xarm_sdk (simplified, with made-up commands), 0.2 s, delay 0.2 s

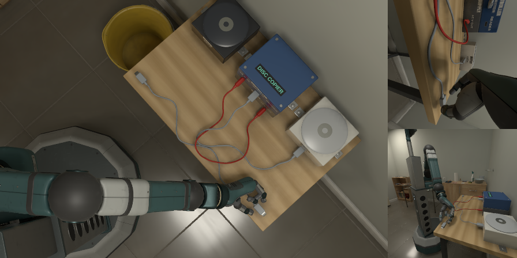R -148 -645 25, -67 -38 -64, 50 -87 0, 18, tips 15 24 124, 16 70 126, 6 43 74. Base. Camera -30 -490 1373, 9 -3 -100, -23 -97 1
arm.set_servo_cartesian([-147.6, -644.9, 25.3, -179.7, 50.1, 29.9])
arm.set_gripper_position(161)
arm.move_thumb(15.1, 23.5, 124.4)
arm.move_index(15.5, 70.2, 125.7)
arm.move_middle(6.2, 43.3, 74.3)
base.move(0.0, 0.0, 0.0)

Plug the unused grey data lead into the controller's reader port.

arm.set_servo_cartesian([-151.7, -647.3, 13.3, -179.7, 50.1, 29.8])
arm.set_gripper_position(166)
arm.move_thumb(15.4, 23.0, 124.8)
arm.move_index(15.4, 70.5, 125.7)
arm.move_middle(6.1, 43.6, 73.7)
